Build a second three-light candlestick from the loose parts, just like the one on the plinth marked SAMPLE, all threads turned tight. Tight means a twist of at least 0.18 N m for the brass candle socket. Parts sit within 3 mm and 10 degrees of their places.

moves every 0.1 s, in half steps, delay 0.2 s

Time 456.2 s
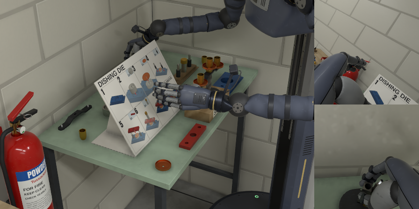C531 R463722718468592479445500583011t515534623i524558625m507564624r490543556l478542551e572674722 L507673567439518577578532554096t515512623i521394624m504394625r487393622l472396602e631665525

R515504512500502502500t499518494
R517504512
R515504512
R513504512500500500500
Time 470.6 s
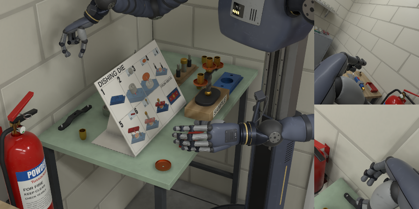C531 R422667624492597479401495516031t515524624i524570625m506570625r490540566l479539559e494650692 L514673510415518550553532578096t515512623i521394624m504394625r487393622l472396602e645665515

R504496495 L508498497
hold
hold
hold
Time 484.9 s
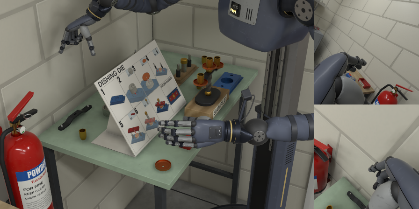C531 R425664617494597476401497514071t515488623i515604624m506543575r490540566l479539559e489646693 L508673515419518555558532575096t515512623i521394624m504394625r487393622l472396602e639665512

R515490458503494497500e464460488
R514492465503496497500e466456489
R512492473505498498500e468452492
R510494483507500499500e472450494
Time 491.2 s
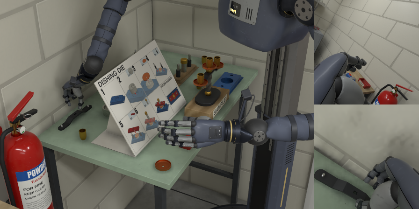C531 R411733641500600500413500549022t515521624i515571626m506543574r490541566l478539560e467625672 L508673515419519555558532575096t515512623i521394624m504394625r487393622l472396602e639665512

R500502500i499505501m500500501r500500501l500500501
R498516499500498500500
R498532499
R500536500e498522475
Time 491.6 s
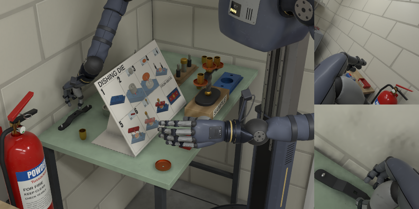C531 R411733642500600500413500549020t515522624i515572626m506543574r490540566l479539560e467626672 L508672515419518555558532575096t515512623i521394624m504394625r487393622l472396602e639665512

R501534498
R501526498
R502522501
R500512500
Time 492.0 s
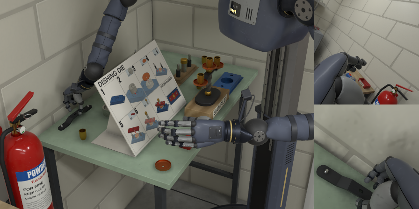C531 R411740641500600500412500548021t515522624i515572626m506543574r490540566l478539560e467630668 L508673515419518555558532575096t515512623i521394624m504394625r487393622l472396602e639665512

hold
hold
Rt500506500i500495500
Ri500494500
Rt500506500i500494500
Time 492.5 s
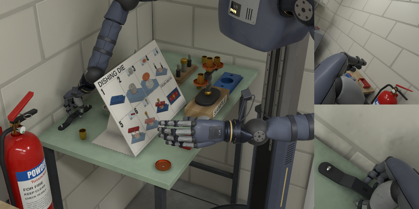C531 R411743641500600500412500548021t515522624i515572626m506543574r490540566l478539560e468632666 L508673515419518555558532575096t515512623i521394624m504394625r487393622l472396602e639665512

Rt500505500i500494500
Rt500505500
Rt501509498i502489497m500500499r500500499l501500499
Rt502519493i504480492m500500497r500500497l501500497
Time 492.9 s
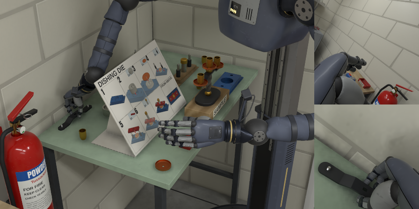C531 R411743641500600500412500548011t515528625i515566626m506543574r490540566l478539560e468632666 L508673515419518555558532575096t515512623i521394624m504394625r487393622l472396602e639665512

Rt502521492i504478491
Rt501519494i502482494m500500497r500500497l501500497
Rt502524491i503478491m500500497r500500497l501500497
Rt502526490i503476490m500500497r500500497
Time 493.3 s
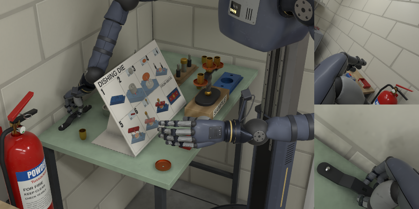C531 R411743641500600500412500548009t516529624i517563625m506543571r490540563l479539557e468632666 L508673515419518555558532575096t515512623i521394624m504394625r487393622l472396602e639665512

Rt503528489i504474489m500500497r500500497l500500498
Rt503527490i503473489m500500497r500500497l500500498
R500494500t504526491i505474490m500500497l500501498
R500476500t503525491i504475491m500500497r499501498l500501498
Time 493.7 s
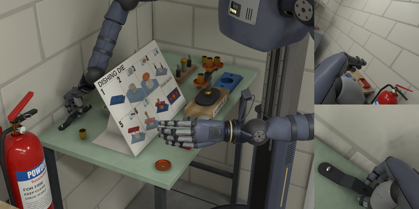C531 R411743641500600500412500548008t515530624i515563625m506544568r491540560l479539554e468632666 L508673515419518555558532575096t515512623i521394624m504394625r487393622l472396602e639665512

R503454499500502500500t503524491i502476490m500500497
R510430493t503522493i504479492m500501498l500501499
R518414490500504500500t502519494i503482493r500501499e495444540
R526408486500506500500t501517495i503483494m500501499l500501499e498444539
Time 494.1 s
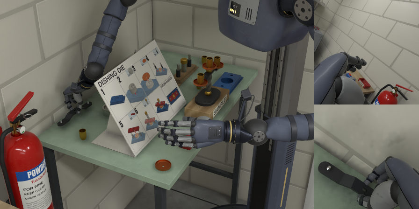C531 R412737641500600500413500549009t516530624i515563625m507544564r490541557l479540552e467629669 L508673515419518555558532575096t515512623i521394624m504394625r487393622l472396602e639665512

R533410480500508500500t501516495i502484495r500501499l500501499e503452537
R538414475500508500500t501518495r500501499e503460528
R541418473501510498500t502519494i503482494r500502499
R545422470501512498500
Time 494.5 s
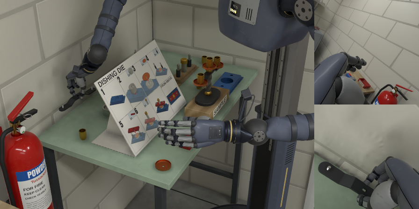C531 R417718638499600500415499553010t516529624i515564625m507545563r490542556l478542551e467618678 L508672515419518555558532575096t515512623i521394624m504394625r487393622l472396602e639665512

R545426468500512500500
R539438472498510499500
R531454481501508498500
R518474490501506498500
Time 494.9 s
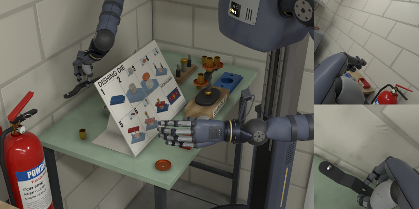C531 R427702631499600500420499560009t516530624i515564626m507545563r490543556l478542551e468611682 L508673515419518555558532575096t515512623i521394624m504394625r487393622l472396602e639665512

Rt501517495i503482494
hold
hold
hold
